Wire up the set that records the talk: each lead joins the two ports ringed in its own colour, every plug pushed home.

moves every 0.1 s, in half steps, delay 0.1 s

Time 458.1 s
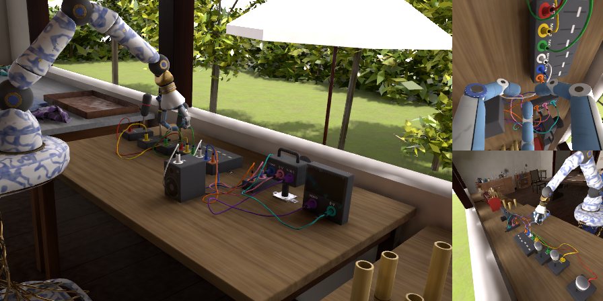C518 R463608649528596507594471516028t500479633i518511633m481511633e383505610

R440432444492500532500
R444436446493500529500
R451442451496500522500
R459452458498500517500
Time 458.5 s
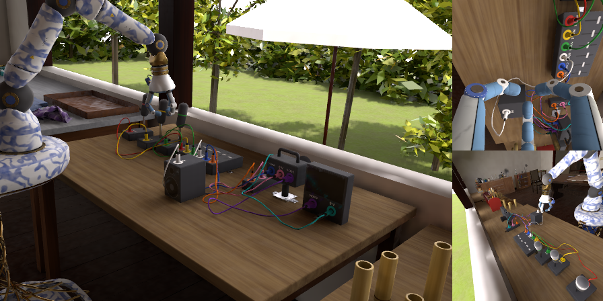C518 R450593637508600502598492517028t500479633i518511633m481511632e375500604

R470466469498500513500
R480478479498500508500
R490488490
hold
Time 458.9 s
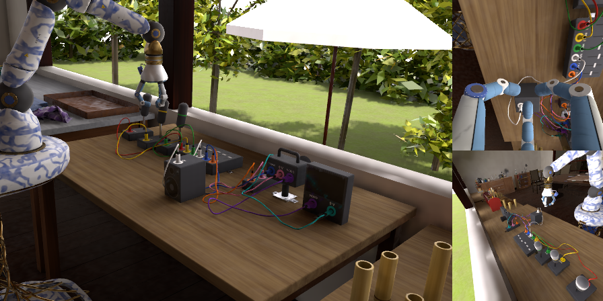C518 R444586631501600501598499517028t500479633i518511633m481511632e371498603

R500500500
hold
hold
hold
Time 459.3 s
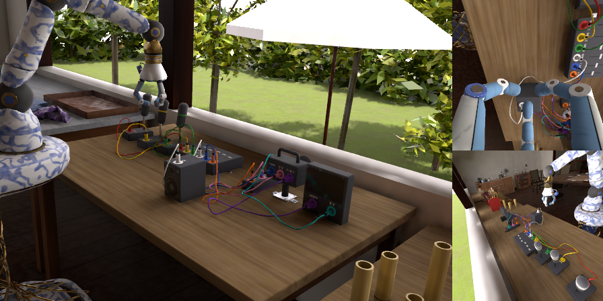C518 R443586630500600500598500517028t500479633i518511633m481511632e371498603

hold
hold
hold
hold
